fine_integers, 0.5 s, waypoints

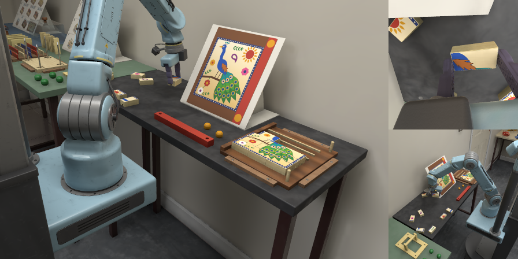R 520 212 82, 12 -7 -99, -90 -42 -8, 55. Base. Camera -249 -681 443, 63 64 -45, 73 -68 4
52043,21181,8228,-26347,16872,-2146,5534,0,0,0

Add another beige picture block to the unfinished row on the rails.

44885,5425,8304,-29871,9988,-42,4557,-5,21,0
